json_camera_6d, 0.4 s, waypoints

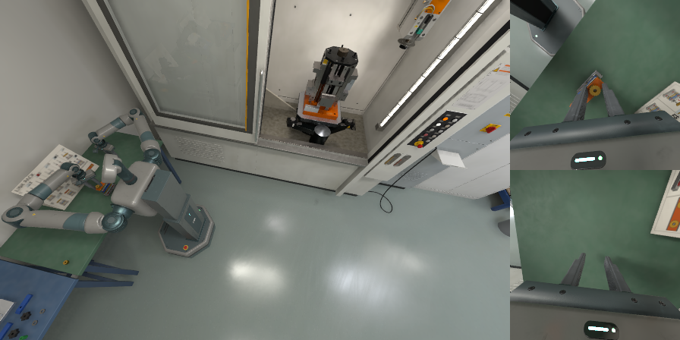R -1231 -110 1616, -5 53 85, -98 -19 6, 46. L -1208 125 1405, -5 53 85, -76 53 -37, 36. Base. Camera 1460, 5 -52 -85
{"right": {"position": [-1.231, -0.110, 1.616], "rotation": [-0.198, 0.828, -0.525, -0.979, -0.194, 0.062], "gripper": 0.046}, "left": {"position": [-1.208, 0.125, 1.405], "rotation": [0.644, 0.668, -0.374, -0.763, 0.528, -0.372], "gripper": 0.036}, "base": [0.000, 0.000, 0.000]}

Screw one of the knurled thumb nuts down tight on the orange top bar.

{"right": {"position": [-1.231, -0.111, 1.616], "rotation": [-0.198, 0.828, -0.525, -0.979, -0.195, 0.062], "gripper": 0.046}, "left": {"position": [-1.208, 0.125, 1.405], "rotation": [0.989, -0.088, 0.118, 0.136, 0.849, -0.511], "gripper": 0.036}, "base": [0.000, 0.000, 0.000]}
